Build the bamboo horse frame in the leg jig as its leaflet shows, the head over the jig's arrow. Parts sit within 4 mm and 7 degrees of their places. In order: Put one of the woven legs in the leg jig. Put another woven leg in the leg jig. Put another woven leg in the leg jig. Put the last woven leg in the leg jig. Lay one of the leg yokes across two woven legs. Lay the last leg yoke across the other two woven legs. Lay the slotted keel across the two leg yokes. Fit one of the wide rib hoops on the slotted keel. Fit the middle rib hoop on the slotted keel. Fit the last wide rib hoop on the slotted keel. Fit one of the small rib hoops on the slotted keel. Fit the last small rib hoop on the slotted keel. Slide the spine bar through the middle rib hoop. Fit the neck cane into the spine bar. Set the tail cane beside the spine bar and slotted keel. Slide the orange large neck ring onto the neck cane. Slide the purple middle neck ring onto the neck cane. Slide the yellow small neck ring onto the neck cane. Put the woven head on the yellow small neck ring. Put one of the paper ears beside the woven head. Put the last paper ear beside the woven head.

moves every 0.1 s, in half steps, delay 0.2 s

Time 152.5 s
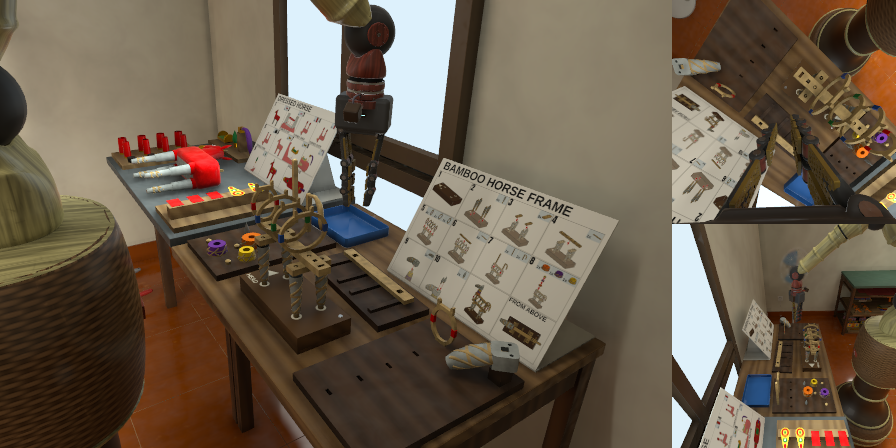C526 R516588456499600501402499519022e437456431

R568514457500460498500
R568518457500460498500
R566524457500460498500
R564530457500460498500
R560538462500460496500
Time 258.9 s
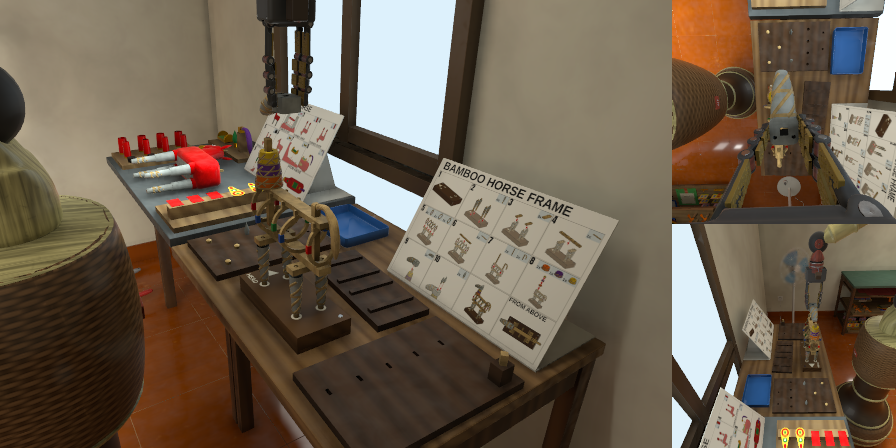C526 R474546479498600504584499555043e393435425

R485552508
R494534501
R498514496
hold
R498496498502500500500
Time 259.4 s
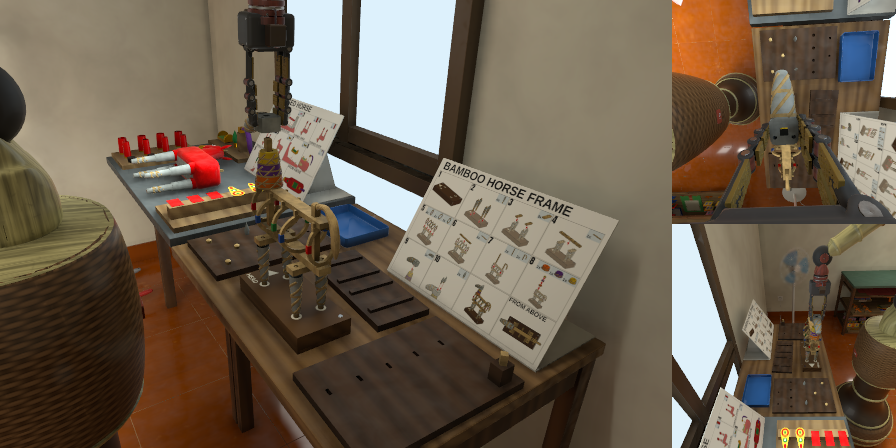C526 R468557483497600504584500554043e395437428

hold
hold
hold
hold
R501498494
R503498492
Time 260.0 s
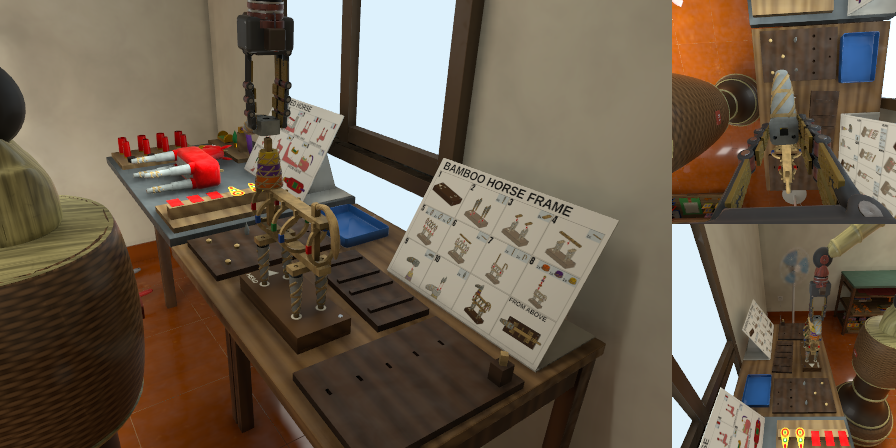C526 R468558483497600505584500554043e395437427

hold
hold
hold
hold
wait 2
R498498498
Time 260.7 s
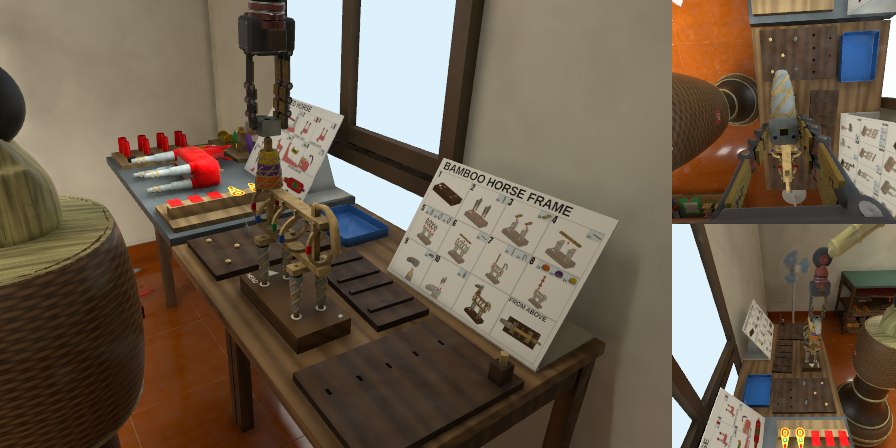C526 R468558483497600505584500554043e396437427

R498500498502500500500
R498504496
R498506496
R498508496
R498510496
R500510496
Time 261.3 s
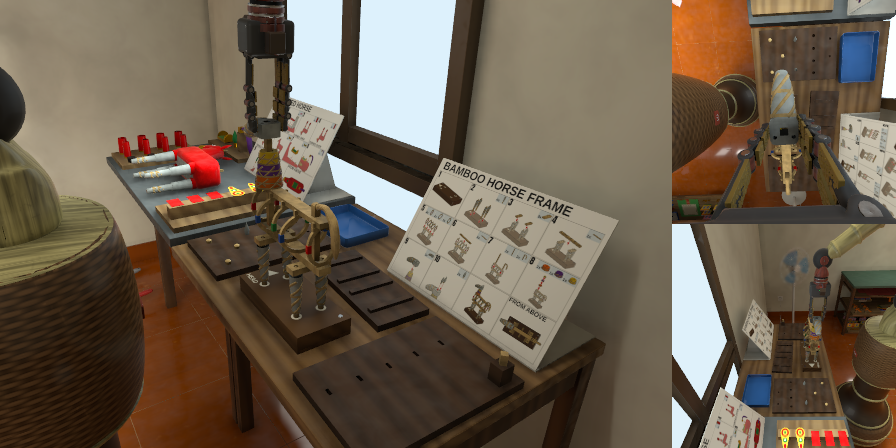C526 R468559483497600506584500554043e396437428

R500496496
R498494498
hold
R498498496
hold
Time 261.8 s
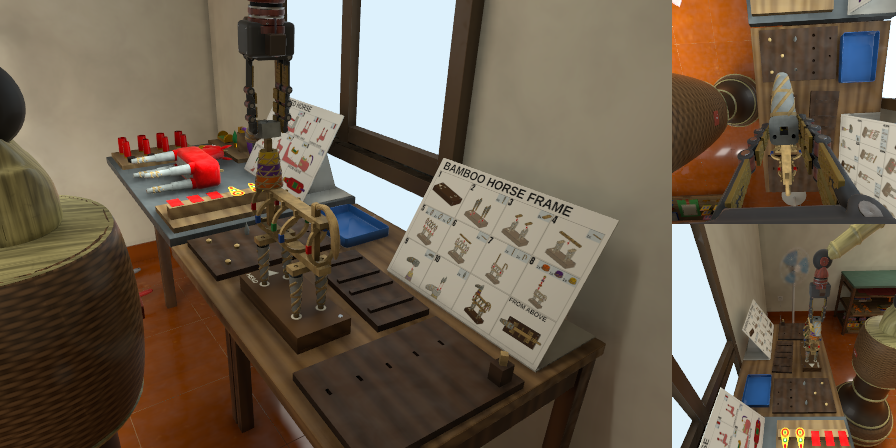C526 R468560483497600505584500554043e396437428

hold
R506488497
R516482496
R534484496
R550494497
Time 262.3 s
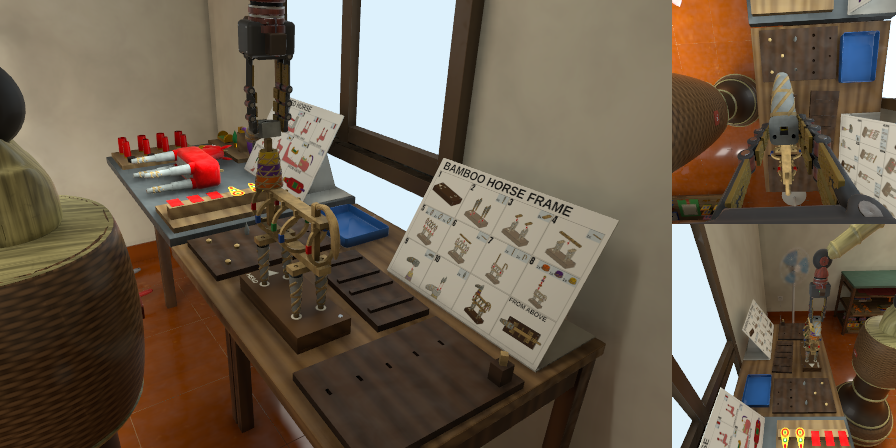C526 R469558483497600506584500554043e396437428

R548498497
R534498496
R514496497502500498500
hold
R498496496
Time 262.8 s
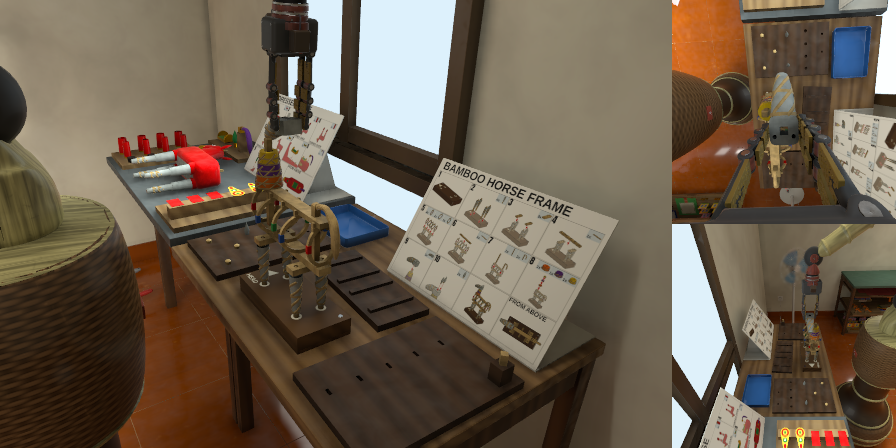C526 R479558483497600506584500554043e402439430

hold
hold
hold
hold
hold
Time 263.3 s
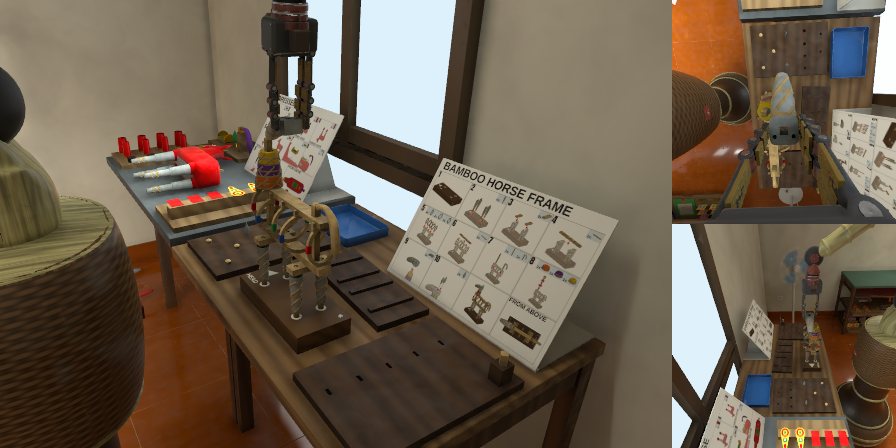C526 R479558483497600506584499554043e402439430

hold
hold
R485498495504500504500
R469498495509500507500
R457496494513500509500
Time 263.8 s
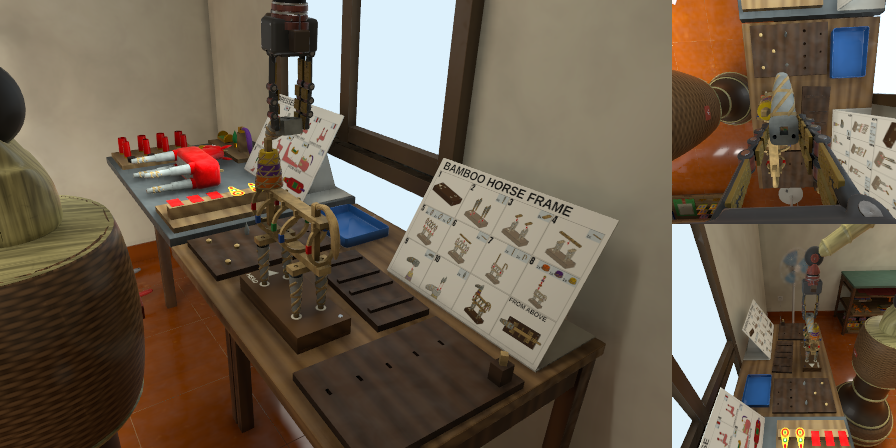C526 R478558483497600507584499554043e402438430

R457494494515500510500
R465496494513500509500
R477498496509500505500
R488498497
R496498496502500502500
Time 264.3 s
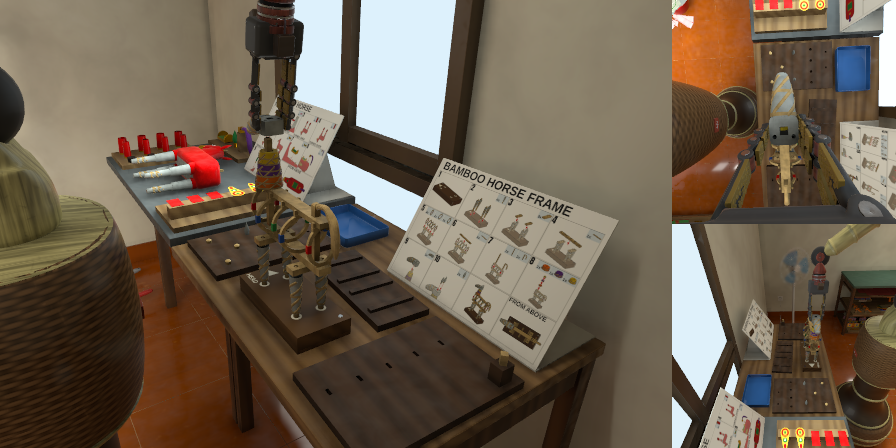C526 R469558482490598517584499554043e397437426

hold
hold
hold
R500494498
R500492496
R500490496
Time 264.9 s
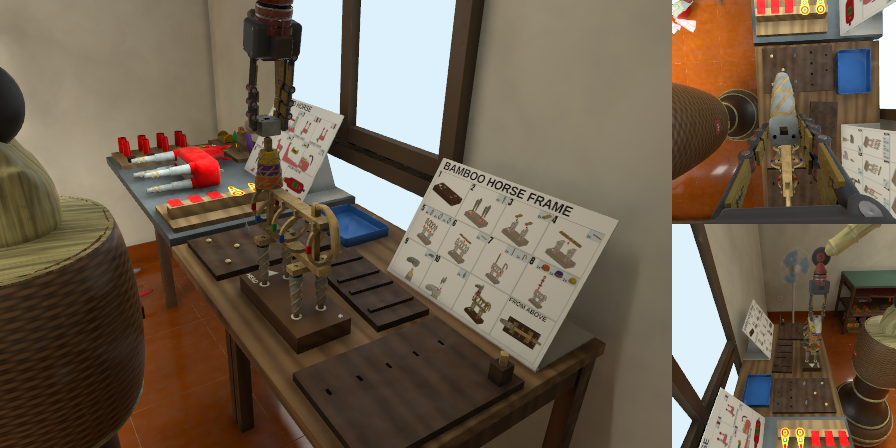C526 R469558482489598518584499554043e397437425

hold
R500498498
R500504498
R500508498
R500510496
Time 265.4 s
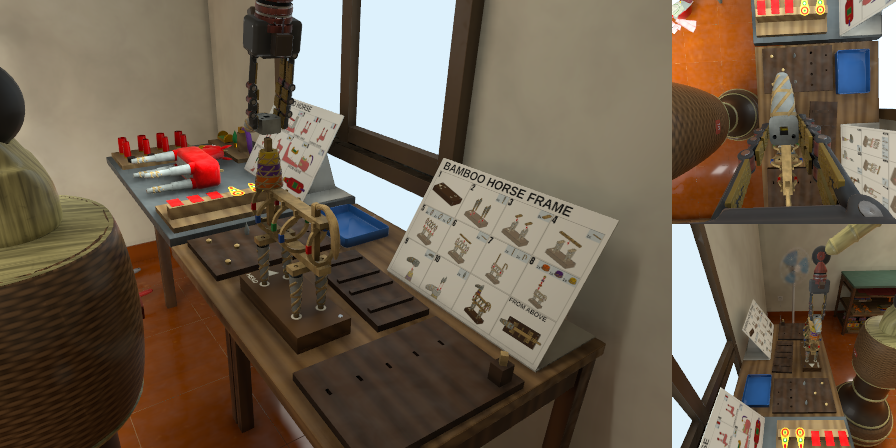C526 R469557482489598518584499554043e397437425

R498510496
R498510496
R498508496
R500510496
R500510498
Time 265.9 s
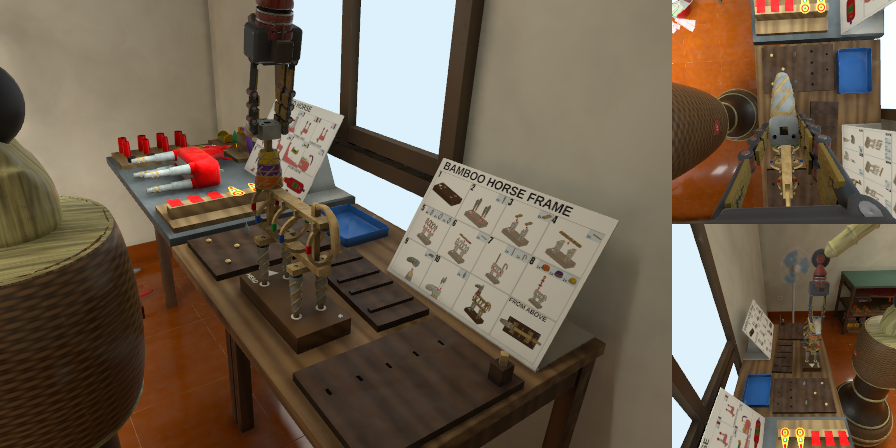C526 R469560482489598518584499554043e398438426

R500510498
R500508498
R498508498
R498508498
R498510498
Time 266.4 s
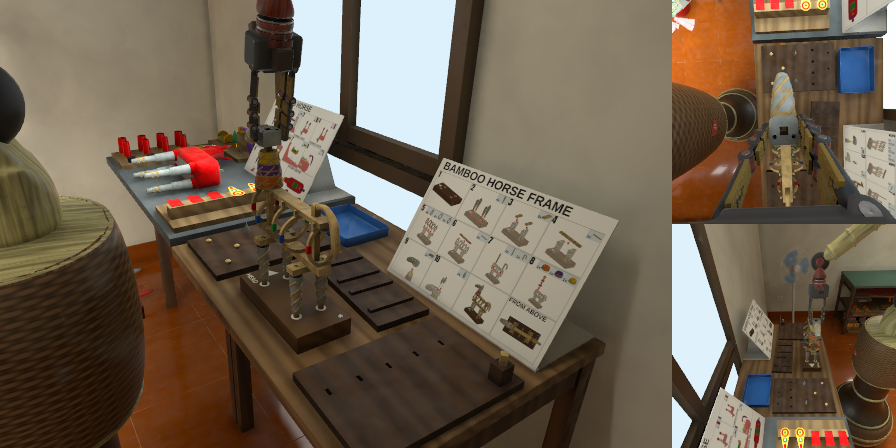C526 R469564482489598518584499554043e400438427

R500510496
R500510496
hold
hold
R498498498
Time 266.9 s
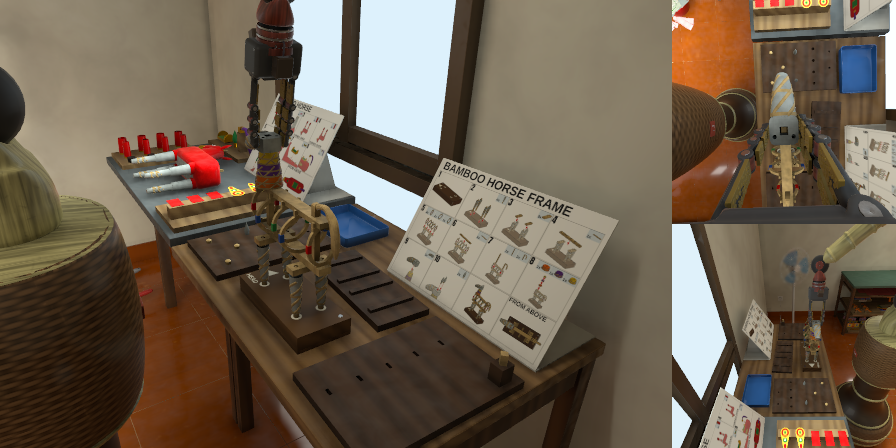C526 R469567482489598518584499554043e401439428

hold
hold
hold
R500498496500500500510
hold
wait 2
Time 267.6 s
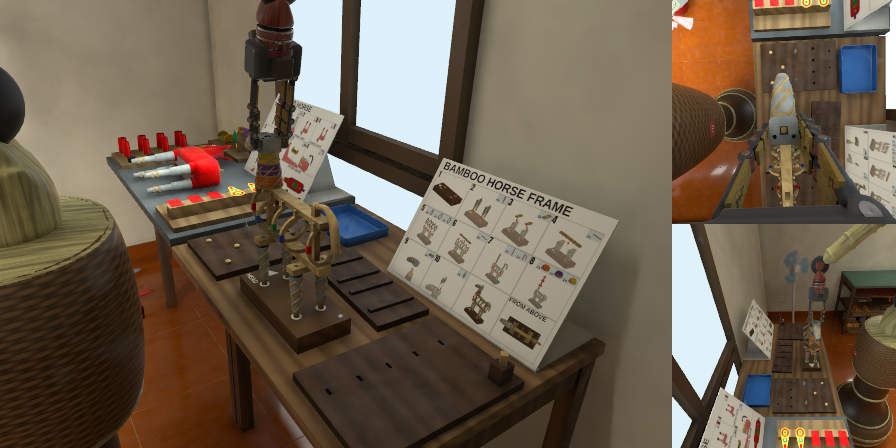C526 R469567482490598517584499554043e401439428

hold
hold
hold
hold
R500488498
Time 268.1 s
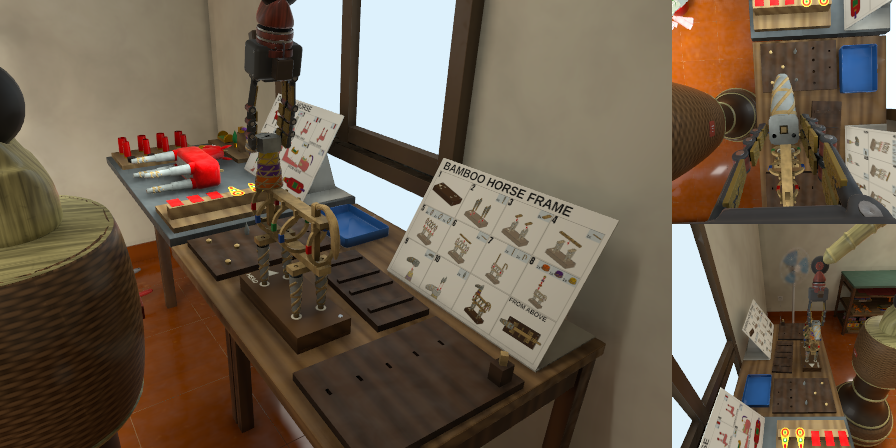C526 R469567482489598518584499554053e401439428

R500468498
R498448504
R492438517
R482444540496496498500
R471466569489490493500
R466490594483484488500
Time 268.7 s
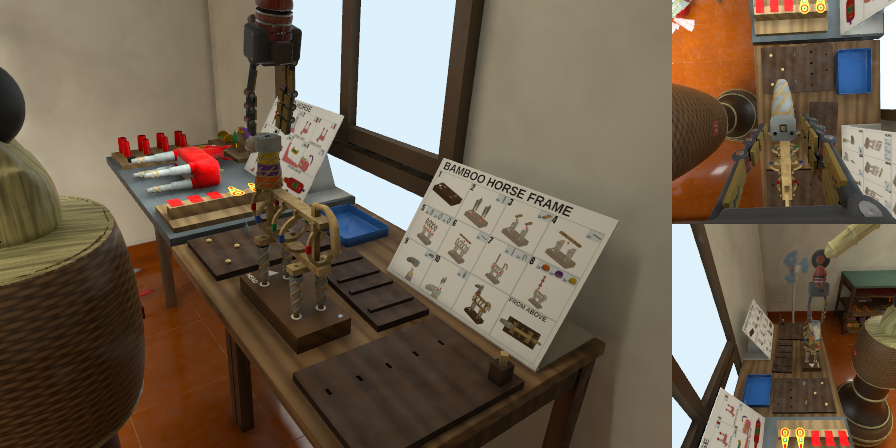C526 R468557484490598517584499554053e396437426

R461512605480480484500
R462528602480480482500
R467552590480478482500
R473574573480480482500
R484594554484482484500
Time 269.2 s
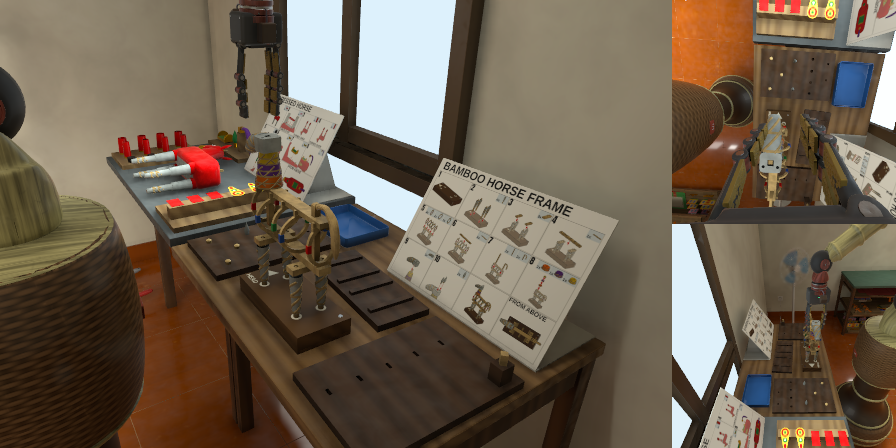C526 R459559509501600500575499566053e399440441

R492604539489486487500
R497610524
R500614516
R503616508
R506616503
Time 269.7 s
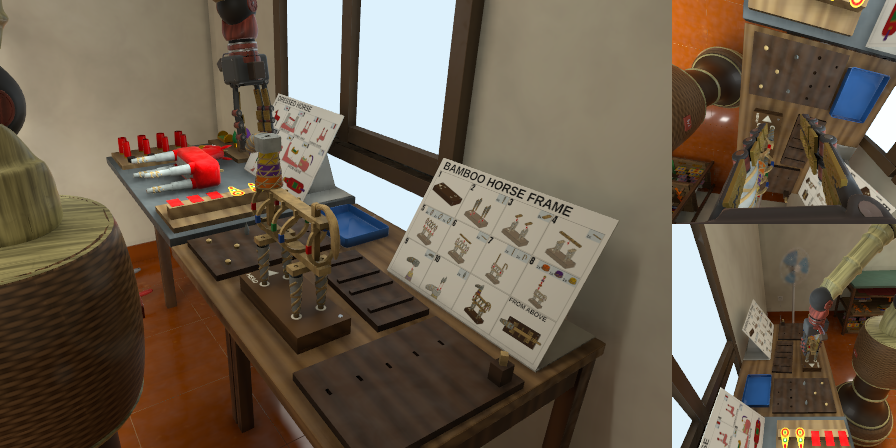C526 R456584522512599488567501574053e406451461

R508616501
R508616497
R510614495
R509606491
R511592491
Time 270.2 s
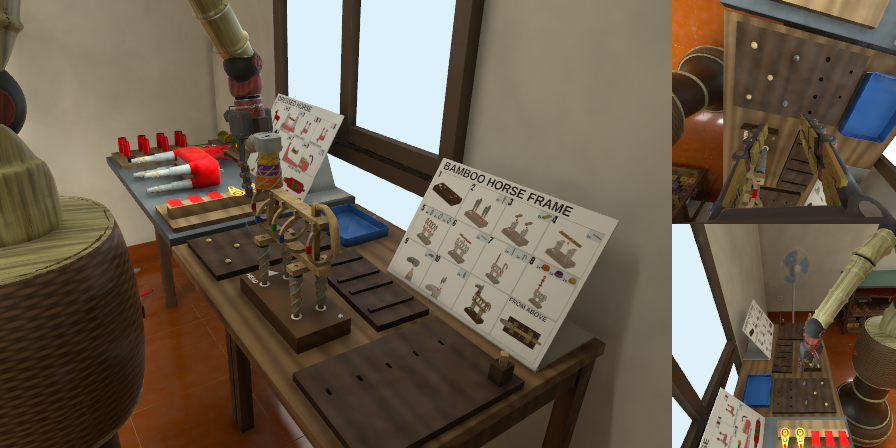C526 R458614524511599489567501574053e415467475

R507572491
R505548493
R503526492
hold
R500500496
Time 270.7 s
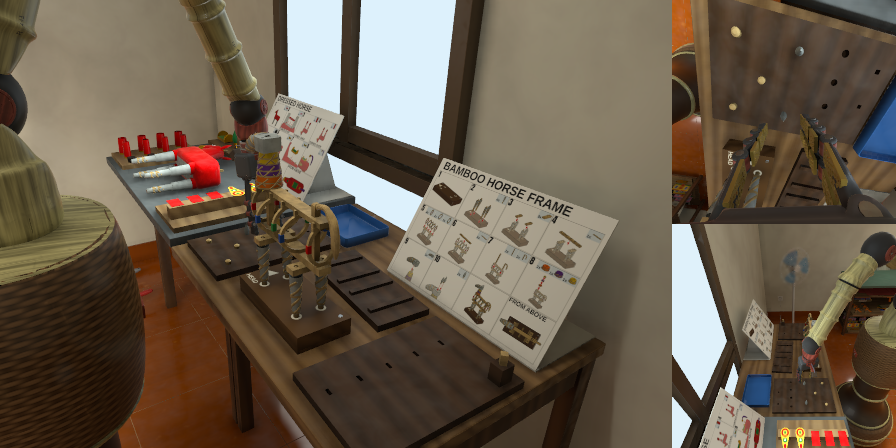C526 R460633523511599489567500574053e420478481

hold
R500498498
hold
hold
hold
hold
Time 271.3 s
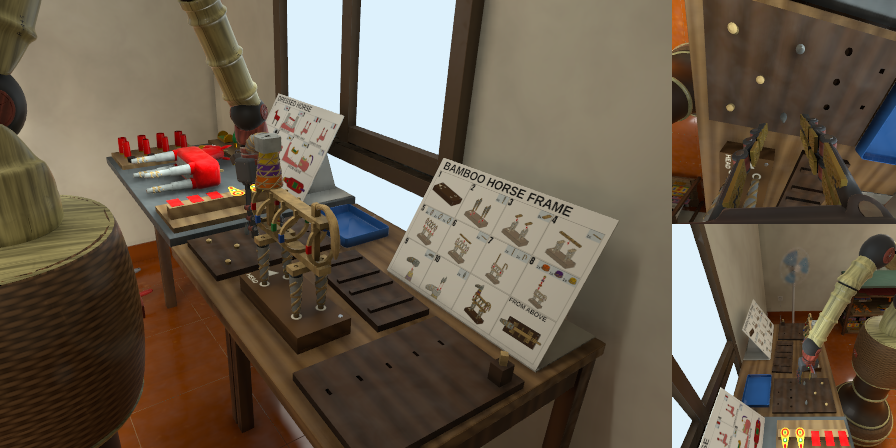C526 R460634522512599490567500574053e420478481

R500510498500500500473
R500526498
R498540496
R498540498
R498532496
R500518496
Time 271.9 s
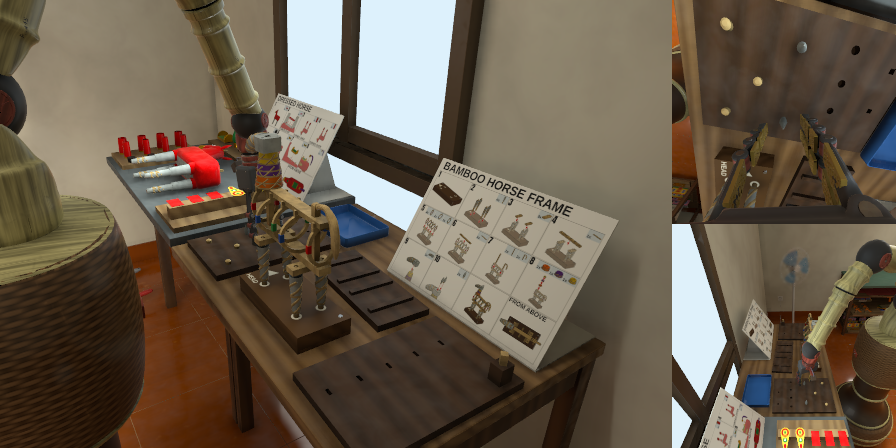C526 R460642522511599489567501574048e422484484

R498506496
hold
hold
R500498498
hold
R500498498500500500484
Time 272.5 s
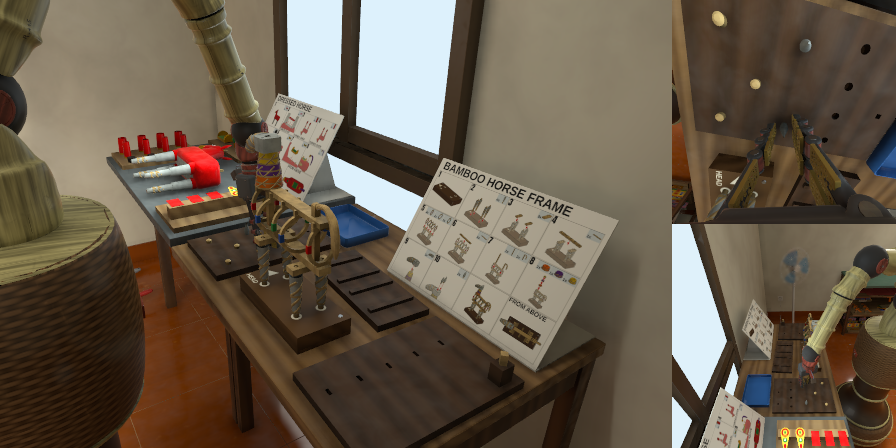C526 R460645522512599489567500574027e422486485

hold
hold
hold
R500496496
hold
hold
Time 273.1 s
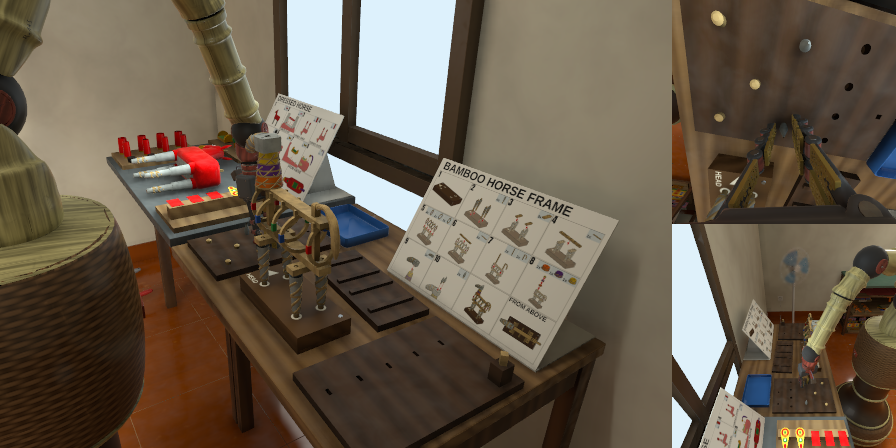C526 R460645523511599489567500574023e423486485

hold
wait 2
R500488498
R500476498
R498456500
R496434500
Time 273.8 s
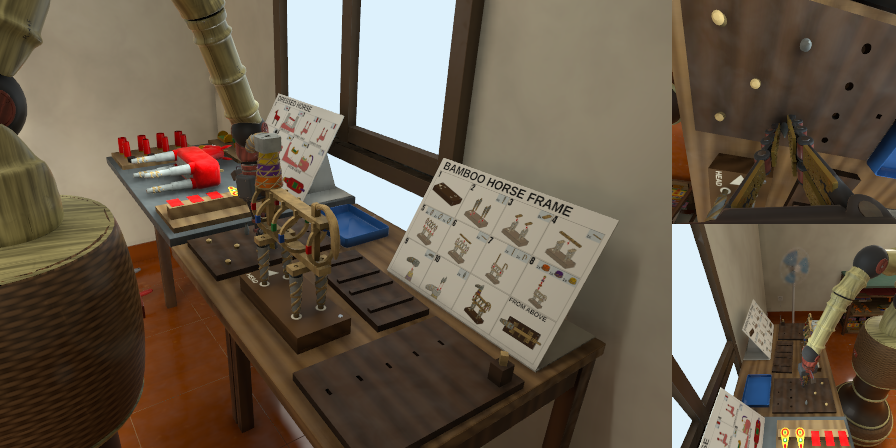C526 R460644522511599489567500574012e422485484

R494410501
R492392501
R492382501
R492378499
R494378497
